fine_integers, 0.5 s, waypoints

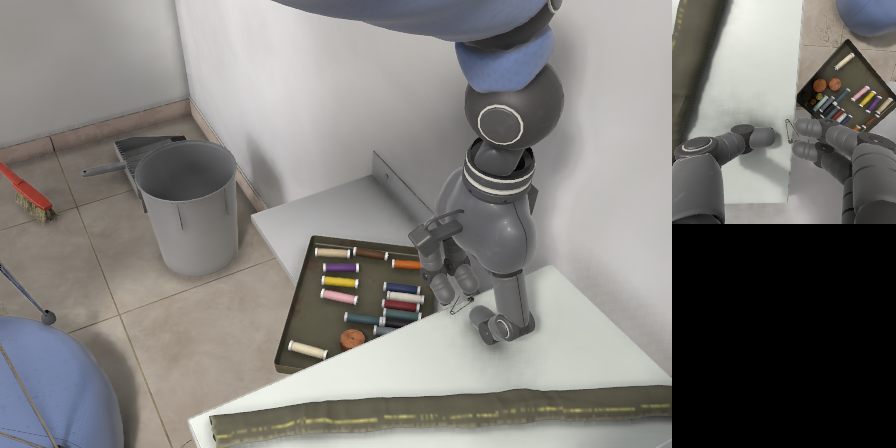R 515 -699 745, 2 4 -100, 21 98 5, 20, tips 0 -21 159, 15 21 160, -15 21 160. Camera 95 -1001 1318, 46 58 -67, 78 -63 0
51518,-69902,74502,3279,31096,720,1996,0,-2136,15861,1517,2110,15960,-1517,2110,15960

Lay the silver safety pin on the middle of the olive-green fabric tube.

51306,-70715,74121,3282,31209,195,2498,0,-2668,16168,1517,2132,15963,-1517,2132,15963
